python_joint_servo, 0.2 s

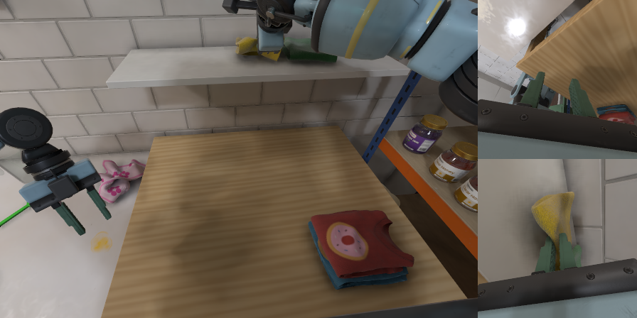R joints 124 20 -91 69 -121 65 -33, 737 -125 1233, 82 -1 -58, 58 0 82, 8. L joints 110 58 -100 101 117 -88 78, 404 275 990, -38 -28 -88, 60 -80 0, 41. Torso joints 471. Base. Head -6 45. Camera 151 -8 1393, 71 -7 -70, -10 -99 0
right.servo_j([2.161, 0.344, -1.595, 1.201, -2.119, 1.134, -0.575])
right.gripper.move(0.008)
left.servo_j([1.928, 1.017, -1.737, 1.770, 2.050, -1.539, 1.359])
left.gripper.move(0.041)
torso.move(0.471)
base.move(0.000, 0.000, 0.000)
head.move(-0.101, 0.779)

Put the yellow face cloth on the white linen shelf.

right.servo_j([2.151, 0.350, -1.594, 1.216, -2.085, 1.165, -0.586])
right.gripper.move(0.004)
